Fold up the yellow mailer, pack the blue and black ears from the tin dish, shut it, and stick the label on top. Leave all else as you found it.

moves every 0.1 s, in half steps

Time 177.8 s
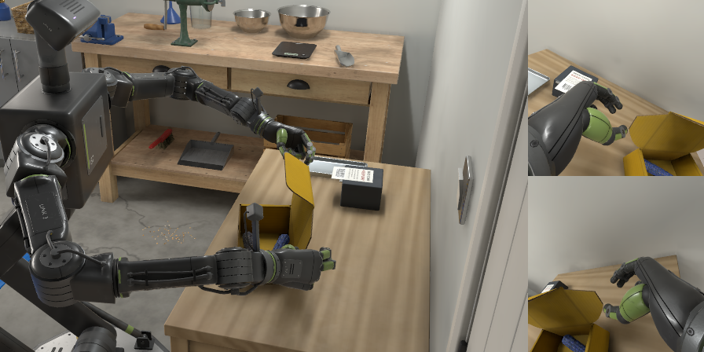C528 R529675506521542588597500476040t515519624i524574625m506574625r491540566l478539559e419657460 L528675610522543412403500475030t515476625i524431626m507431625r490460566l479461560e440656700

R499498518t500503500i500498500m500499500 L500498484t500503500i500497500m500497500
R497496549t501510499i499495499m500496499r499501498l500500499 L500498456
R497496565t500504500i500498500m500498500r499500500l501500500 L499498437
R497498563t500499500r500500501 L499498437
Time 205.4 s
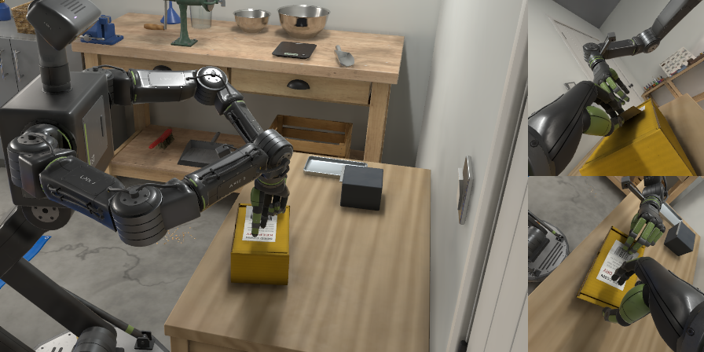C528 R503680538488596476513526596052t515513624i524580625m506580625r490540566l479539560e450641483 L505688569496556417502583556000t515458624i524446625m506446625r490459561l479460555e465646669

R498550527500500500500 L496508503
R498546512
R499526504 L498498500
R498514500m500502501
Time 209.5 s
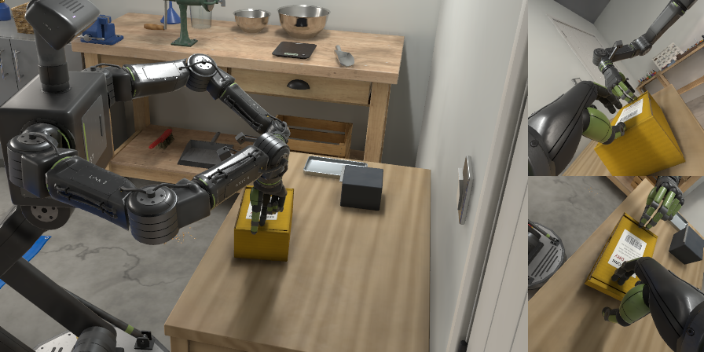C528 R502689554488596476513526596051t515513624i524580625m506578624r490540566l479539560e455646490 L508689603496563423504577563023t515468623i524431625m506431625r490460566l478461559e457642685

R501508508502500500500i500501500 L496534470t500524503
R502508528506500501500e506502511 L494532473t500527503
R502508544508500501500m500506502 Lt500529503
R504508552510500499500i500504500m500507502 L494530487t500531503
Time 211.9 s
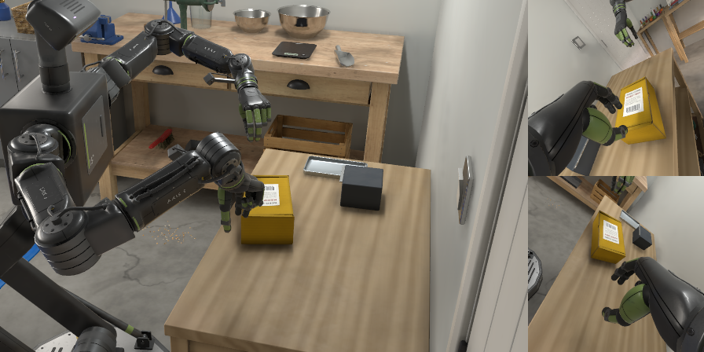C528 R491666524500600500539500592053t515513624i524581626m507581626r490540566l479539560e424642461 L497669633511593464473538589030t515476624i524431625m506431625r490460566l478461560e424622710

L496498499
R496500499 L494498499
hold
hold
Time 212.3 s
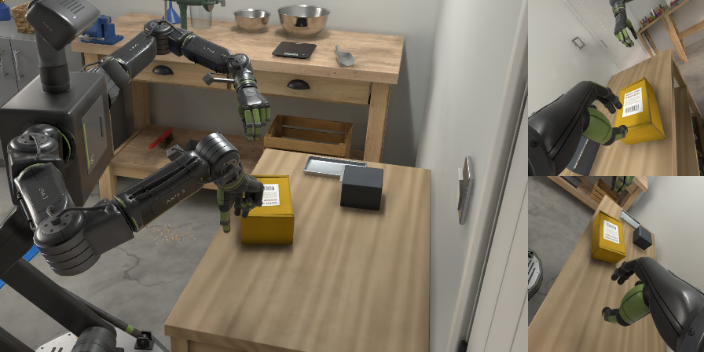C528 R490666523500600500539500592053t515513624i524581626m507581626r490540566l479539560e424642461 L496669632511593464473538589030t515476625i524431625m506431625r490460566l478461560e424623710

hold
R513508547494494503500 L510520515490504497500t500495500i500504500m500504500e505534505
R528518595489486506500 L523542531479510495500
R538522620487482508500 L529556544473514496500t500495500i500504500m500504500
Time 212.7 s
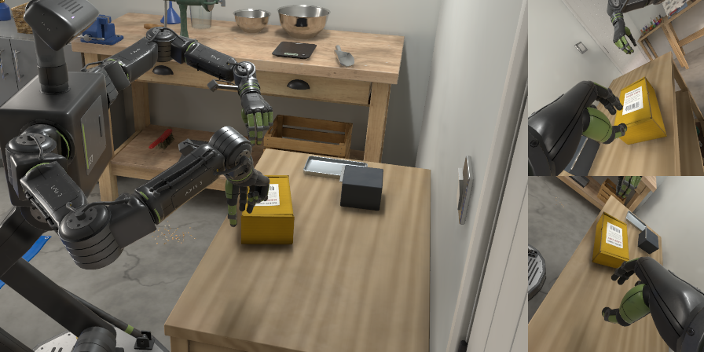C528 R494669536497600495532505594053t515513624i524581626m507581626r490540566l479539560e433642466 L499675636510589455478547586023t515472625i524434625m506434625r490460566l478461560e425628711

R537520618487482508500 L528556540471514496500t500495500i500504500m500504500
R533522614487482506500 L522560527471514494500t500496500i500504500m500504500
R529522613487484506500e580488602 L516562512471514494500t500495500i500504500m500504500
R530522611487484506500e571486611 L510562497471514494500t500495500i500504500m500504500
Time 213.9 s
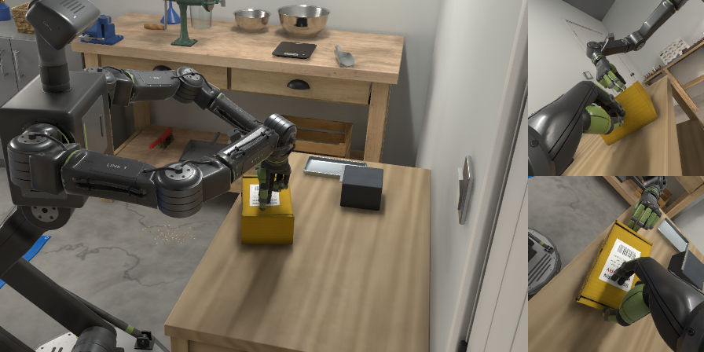C528 R506689580490596475506525597052t515513624i524580626m506579625r490540566l479539560e463644512 L505703631503561421498579561000t515458625i524447625m506448625r490460566l478461559e444655697

Lt501485494i498506497m500506496r500500497l501500497
Ri499500499 Lt501485494m500507496
Rm500503501 Lt500495498i499502499m500502499r500500497l501499497
L500498498t500497499i500501500m499501500r500500497l501500498
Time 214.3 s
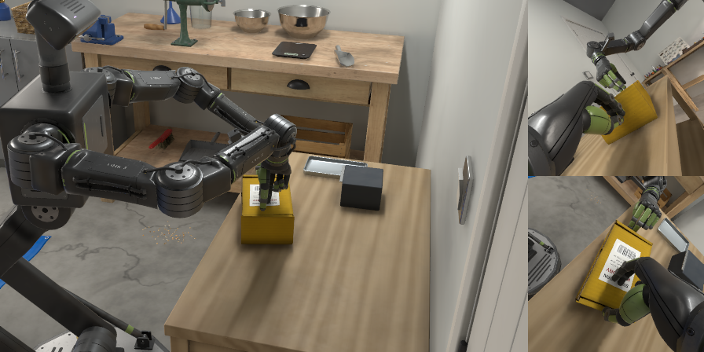C528 R506689580490596476506525597051t515513624i523580625m507578624r490540566l479539560e463644512 L505703631503561421498579561000t516456624i524447625m507449625r490460562l479460556e445656697

Rm499504502 L501498496i500501500r500500497l500500498
Lt500497499m499501500r500499498l500499498
Rm499505502 Lr499499499l500499499
Ri501500501 Lt500496499m500502499r499499500
Rm500506503 Ll500500501
L499498494
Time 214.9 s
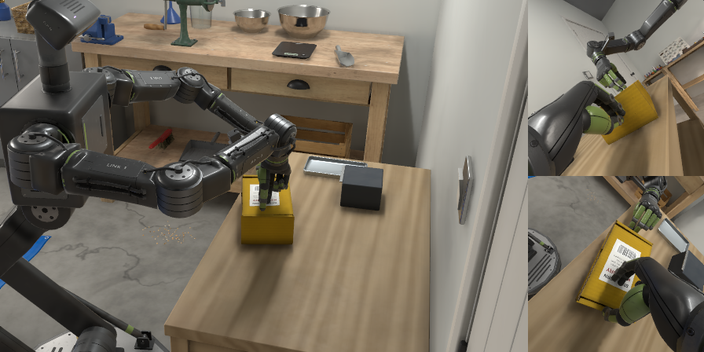C528 R506689580490596476505525597051t515513624i524580625m506579624r490540566l479539560e463644512 L505703631503561421498579561000t515456624i524447625m506449625r490459560l479460554e445656696

L498496486
Rm500507503 L498496472
L500496456
Rm500509502 L502498443
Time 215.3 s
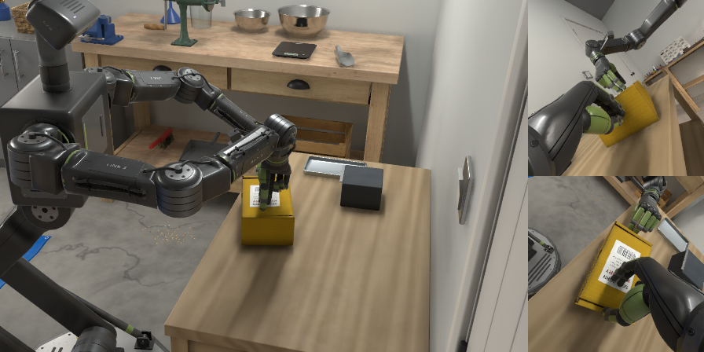C528 R506689580490596475506525597049t515513624i524579626m506575625r490540566l479539560e463644512 L505703626503562421498579562000t515457624i524448625m506450624r490459561l478460555e445656696

Rm500512502 L501500435
Ri500502500m501513502 L501500435t500496498m500499500e517500481
Ri500503500m501514502 L499500436e521500479
Rm501515502 L499500436
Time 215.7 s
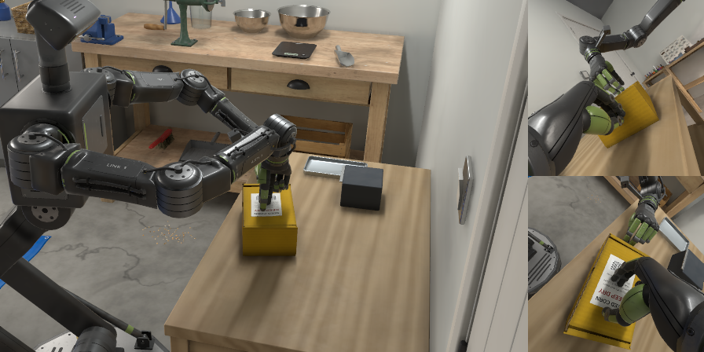C528 R506689580490596475506526596050t515513624i524579626m506576625r490540566l479539560e463644512 L506703614503561421498579561000t515457624i524448625m506451624r490459561l478460555e449656692

Ri500503500m501515502 L501500435
Rm501515502 L500500447
Rm500515502 L497500468
Rm500516502
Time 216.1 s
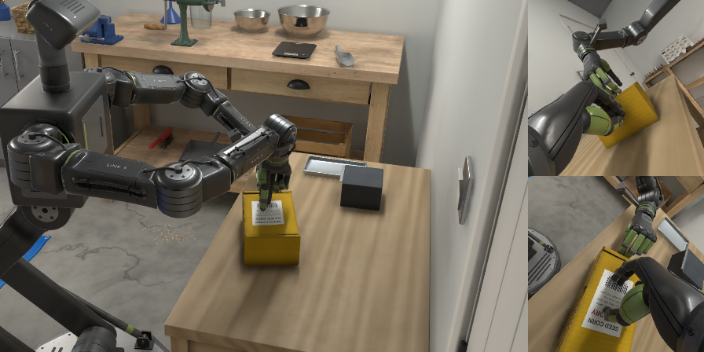C528 R506689580490596475506525597051t515513624i524581625m506578625r490540566l479539560e463644512 L506703606503561421498579561000t515457624i524449625m506451624r490459561l478460555e451657689

Lt501496499m500498501
Rm500516502
R495496497t500496501i500506500m500521501 L496498503t500499499i500498500m500496501
R498476498t500496500i500506499m500522500 L496496525t500510501i502489502m500486503r500500502l500500502
R496448486502502500500i500503500m500519500 L489470552510492503500t500523501i501482501m500481502r500502503l500501504
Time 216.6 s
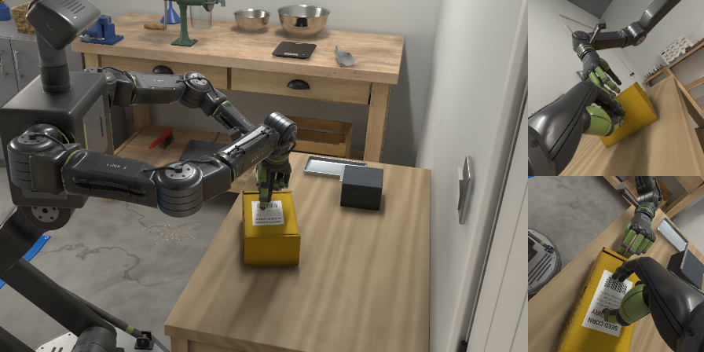C528 R506687580490596475506526596065t515510625i524586625m506594626r490540566l479539560e464643512 L506703608503561421498579561000t516459624i524445625m506446625r490459561l478460555e450657690

R491418467508506497500t500499500i500499500m500501500 L478428570529480508500t500525501i500482500m500478501r500502503
R485416441513510494500m500488500 L464398570542472510500i499485499m500484499r500500502l501501503
R482444416513512492500m500486500e467486412 L454394561544470510500t500508499r500500502e404400573
R486470401513512494500m500490499e458496409 L453400553542470510500t499502500m501497500r500499501e403430557
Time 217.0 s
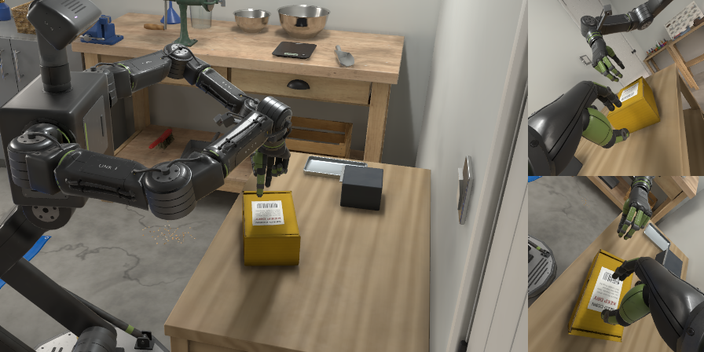C528 R504672569493598483513518597063t515509624i524585625m506589626r490540566l479539560e459639498 L500686623511580441481560578044t516483625i524425625m506424625r490460565l479461559e433637707

R490482402512510496500 L458406547538472509500r500499501e411448541
R493488408512508496500m500498500 L462414544536474509500r500499501e429462527
R490488404511510494500 L474442530525482506500
R487484395511510494500 L488474514
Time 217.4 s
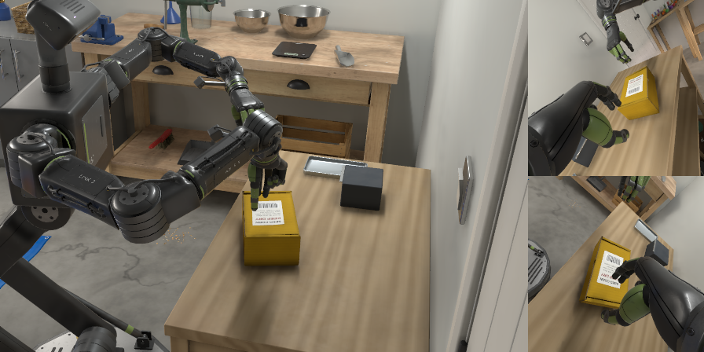C528 R502670551495599491519510598061t515509625i524585625m506585625r490540566l479539560e448640481 L493670633516592463465540585045t515483625i524424625m507423626r490460566l479461560e418629714

R485484387511512494500
R488484389513512494500
R491488425
R494494471504502497500
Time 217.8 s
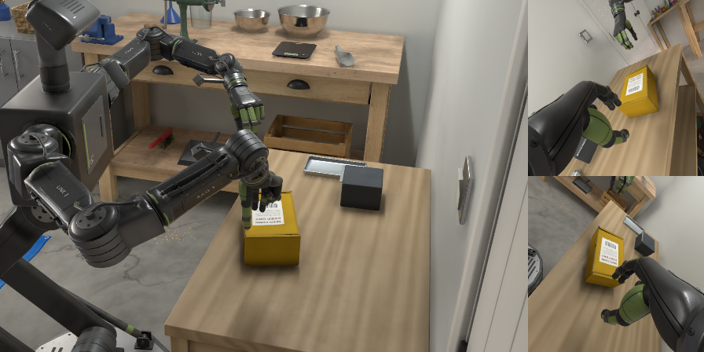C528 R500666528500600500528500596060t515509625i524585625m506584625r490540566l479539560e435643468 L493669633515593466463538585045t515483625i524424625m507423626r490460566l479461560e417629714

R498498498
hold
hold
L498498498
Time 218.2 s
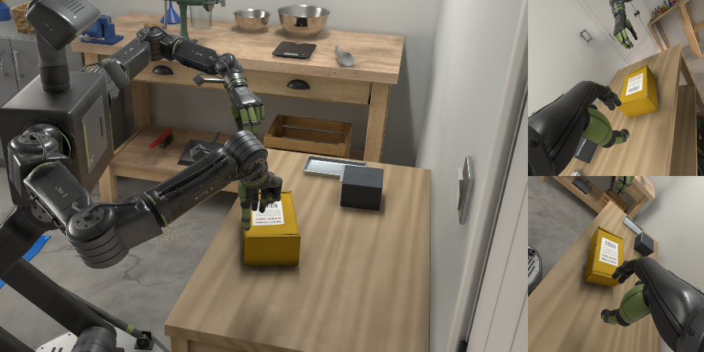C528 R500666528500600500528500596060t515509625i524585625m506584625r490540566l479539560e435643468 L493669634515593466463538585045t515483625i524424625m507423626r490460566l479461560e417629714

hold
hold
hold
hold
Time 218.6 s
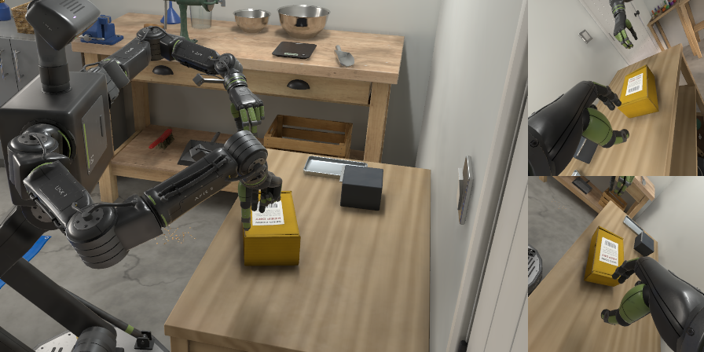C528 R500666527500600500528500596060t515509625i524585625m506584625r490540566l479539560e435643468 L493669634515593466463538585045t515483625i524424625m507423626r490460566l479461560e417629714

hold
hold
hold
hold
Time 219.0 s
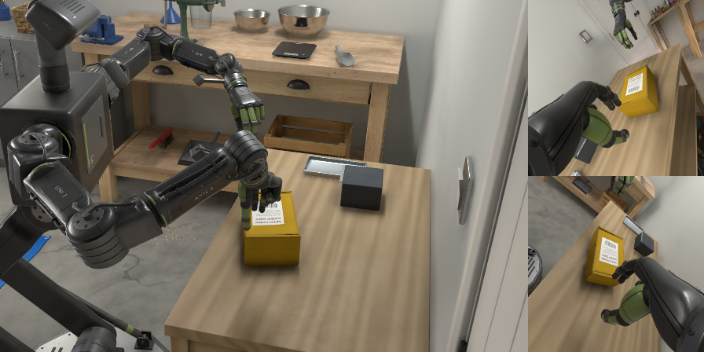C528 R500666528500600500528500596060t515509625i524585625m506584625r490540566l479539560e435643468 L493669634515593466463538585045t515483625i524424625m507423626r490460566l479461560e417629714

done
